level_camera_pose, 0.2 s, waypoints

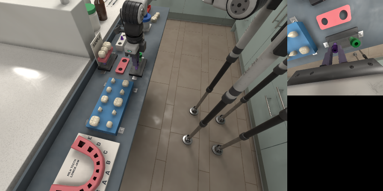R -39 470 491, -1 100 0, 32 0 95, 18. Base. Camera 1403, -1 84 54, 100 1 0
R490617373499600500532500595018 B500500500

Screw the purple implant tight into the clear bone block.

R490617373500600500574500568008
